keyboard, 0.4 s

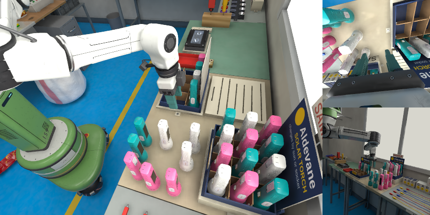R -1 464 405, 13 99 -4, 30 0 95, 51. Base. Camera 630, -8 78 62, 99 11 0

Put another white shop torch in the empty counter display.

> a41 r1 s65 i2 j6
